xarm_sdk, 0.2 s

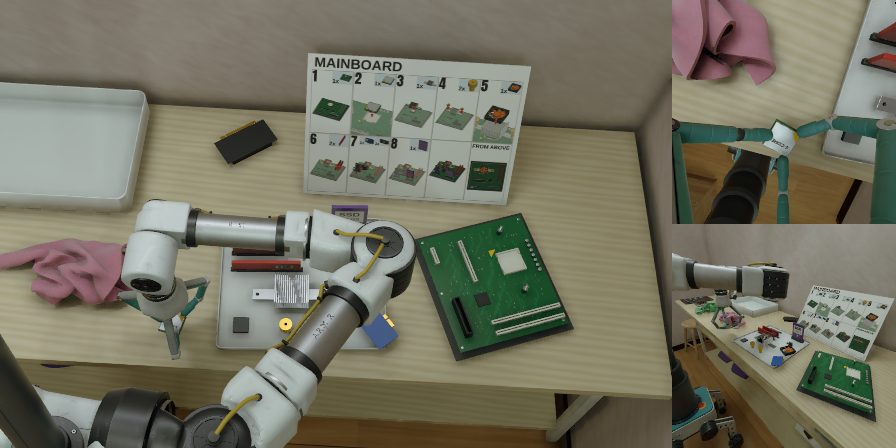R 336 -22 33, 4 2 -100, -12 -99 -2, 37, tips 0 -23 166, 23 12 167, -23 12 167. Base. Camera -183 -371 1472, 48 6 -88, 17 -99 3
arm.set_servo_cartesian([335.8, -22.3, 32.6, -178.8, -1.9, -6.8])
arm.set_gripper_position(180)
arm.move_thumb(0.0, -22.5, 165.5)
arm.move_index(23.5, 11.7, 167.2)
arm.move_middle(-23.1, 11.9, 167.2)
base.move(0.0, 0.0, 0.0)

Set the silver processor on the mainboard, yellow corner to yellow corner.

arm.set_servo_cartesian([362.8, -86.1, 39.7, -177.5, -3.3, -31.4])
arm.set_gripper_position(107)
arm.move_thumb(0.0, -20.7, 164.7)
arm.move_index(15.5, 10.7, 164.2)
arm.move_middle(-16.9, 10.0, 165.0)
base.move(0.0, 0.1, 0.0)
